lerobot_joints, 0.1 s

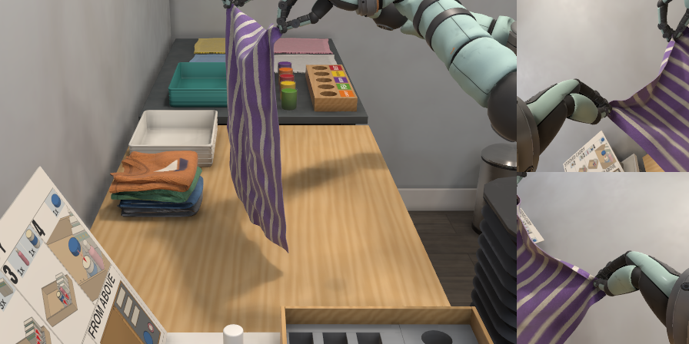R joints 104 46 -53 70 80 -46 35, 721 -36 441, 56 37 -74, 62 40 67, 0, tips 16 39 103, 18 48 105, 4 43 103. L joints 103 63 -52 107 66 -97 96, 628 163 440, 67 3 -74, -74 -4 -67, 0, tips 14 -42 101, 18 -45 105, 5 -42 103. Torso joints 190. Base. Camera 665 1244 662, 0 -92 -40, -100 -1 0
{"right_j1.pos": 104.5, "right_j2.pos": 46.4, "right_j3.pos": -52.9, "right_j4.pos": 70.1, "right_j5.pos": 79.6, "right_j6.pos": -45.8, "right_j7.pos": 34.7, "right_grip.pos": 0, "right_thumb_x.pos": 15.6, "right_thumb_y.pos": 39.3, "right_thumb_z.pos": 102.8, "right_index_x.pos": 18.3, "right_index_y.pos": 47.7, "right_index_z.pos": 105.4, "right_middle_x.pos": 4.2, "right_middle_y.pos": 43.0, "right_middle_z.pos": 103.3, "left_j1.pos": 102.7, "left_j2.pos": 63.1, "left_j3.pos": -51.9, "left_j4.pos": 106.8, "left_j5.pos": 66.0, "left_j6.pos": -97.0, "left_j7.pos": 95.8, "left_grip.pos": 0, "left_thumb_x.pos": 13.9, "left_thumb_y.pos": -42.4, "left_thumb_z.pos": 101.1, "left_index_x.pos": 17.9, "left_index_y.pos": -45.1, "left_index_z.pos": 105.3, "left_middle_x.pos": 4.9, "left_middle_y.pos": -42.1, "left_middle_z.pos": 103.3, "t1.pos": 189.7, "forward.pos": 0.0, "left.pos": 0.0, "turn_left.pos": 0.0}

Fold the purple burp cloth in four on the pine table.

{"right_j1.pos": 104.5, "right_j2.pos": 46.4, "right_j3.pos": -52.9, "right_j4.pos": 70.2, "right_j5.pos": 79.5, "right_j6.pos": -45.8, "right_j7.pos": 34.8, "right_grip.pos": 0, "right_thumb_x.pos": 17.2, "right_thumb_y.pos": 66.9, "right_thumb_z.pos": 85.2, "right_index_x.pos": 16.1, "right_index_y.pos": 24.9, "right_index_z.pos": 93.1, "right_middle_x.pos": 4.2, "right_middle_y.pos": 36.6, "right_middle_z.pos": 99.3, "left_j1.pos": 102.6, "left_j2.pos": 63.3, "left_j3.pos": -51.9, "left_j4.pos": 107.0, "left_j5.pos": 66.0, "left_j6.pos": -96.9, "left_j7.pos": 95.8, "left_grip.pos": 0, "left_thumb_x.pos": 17.7, "left_thumb_y.pos": -65.3, "left_thumb_z.pos": 86.6, "left_index_x.pos": 16.1, "left_index_y.pos": -22.6, "left_index_z.pos": 92.9, "left_middle_x.pos": 4.3, "left_middle_y.pos": -35.0, "left_middle_z.pos": 99.3, "t1.pos": 189.8, "forward.pos": 0.0, "left.pos": 0.0, "turn_left.pos": 0.0}
